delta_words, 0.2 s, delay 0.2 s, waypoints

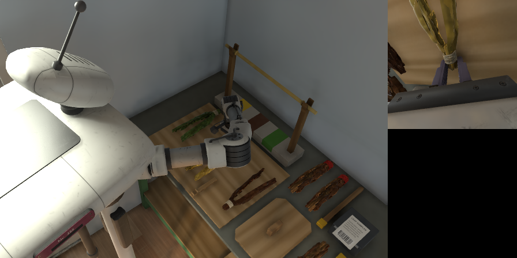R 201 1256 961, 16 97 -18, -60 24 76, 22. Base. Camera 1289, 2 77 64, 100 -2 0

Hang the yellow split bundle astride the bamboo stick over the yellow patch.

R left 4 up 87 away 11 tipaway 6 ccw 7 tipleft 2 close 7 B500500500
